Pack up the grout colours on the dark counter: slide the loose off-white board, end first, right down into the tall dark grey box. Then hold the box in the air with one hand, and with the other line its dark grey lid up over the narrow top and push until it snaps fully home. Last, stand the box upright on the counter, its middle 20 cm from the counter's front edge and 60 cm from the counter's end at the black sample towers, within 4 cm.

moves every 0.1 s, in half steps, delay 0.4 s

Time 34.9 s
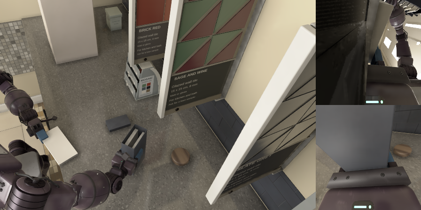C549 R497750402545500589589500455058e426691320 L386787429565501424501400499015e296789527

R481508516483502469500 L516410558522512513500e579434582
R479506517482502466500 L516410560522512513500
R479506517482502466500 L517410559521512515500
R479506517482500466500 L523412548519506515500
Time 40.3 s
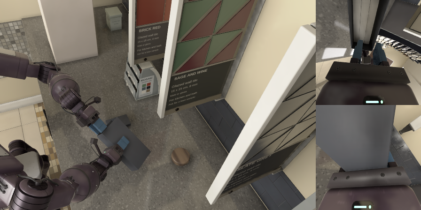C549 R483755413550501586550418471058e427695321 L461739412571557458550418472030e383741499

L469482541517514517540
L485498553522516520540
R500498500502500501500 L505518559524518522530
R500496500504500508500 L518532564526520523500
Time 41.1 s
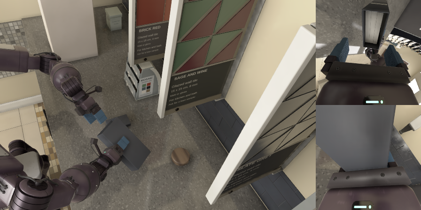C549 R483755413550500586551419471058e427695320 L456738424555574461556433451094e384733508

R499488502519498533500 L526542564526518523500
R498482499523498533500 L523558565527516524500
R497472500532496535500 L521582564529516525500
R502466501538498534500 L517602559529516528500
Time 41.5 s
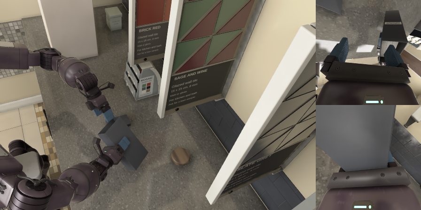C549 R483754413549501587565433464058e427694320 L461745437536588469557452433094e385728510

R500486500528498537500 L517600549529518525500
R500490497520498534500e500492503 L515592542527518524500
R498486499519498533500 L513584541525516520500
R498488503517498531500 L510564534519512515500
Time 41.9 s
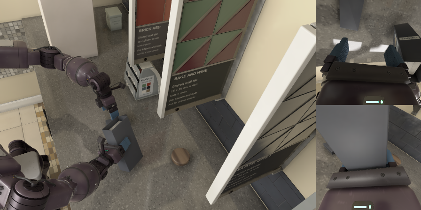C549 R483752414548502588579455458058e426693319 L466757449520596480552473419094e386724508

R499490502515498530500 L508542523513508509500
R500492500513498524500 L503520510507504505500
R498492499509500516500
R499496502504500508500
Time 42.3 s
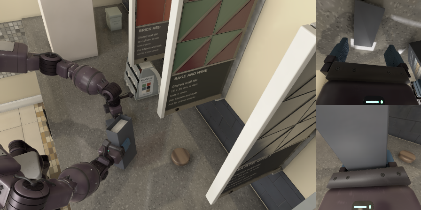C549 R482750413546500589587482455058e426692319 L469775457503600496544495411094e389724497

hold
R500498500
hold
hold
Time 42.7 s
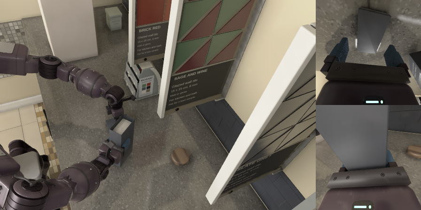C549 R482749414545500589589499455058e425691319 L470779459500600500542500409094e390724492

L500500500
L500502500
L500508497
L495518497
L495530494
L495536497
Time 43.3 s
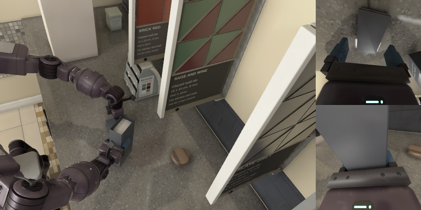C549 R482749414545500589589500455058e425691318 L470779459500600500542500409094e390724492

L498536496500498500500
L498534499
L498528499
L500520500
